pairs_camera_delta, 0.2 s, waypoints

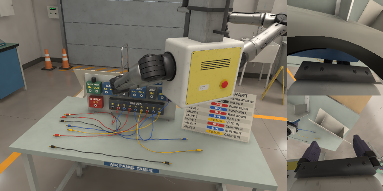R 491 -323 1428, -3 91 42, 91 -16 39, 94. L 168 23 1440, -1 86 52, 98 10 -15, 13. Base. Camera 828, 3 -90 -43

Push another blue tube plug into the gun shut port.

R: position x=+1 y=-2 z=+1 rotation rx=+0.2 ry=+0.0 rz=+0.0 | L: position x=+0 y=-4 z=+4 rotation rx=+0.3 ry=-0.4 rz=-0.4 grip=-13 | base forward=+0 left=+0 turn_left=+0.0
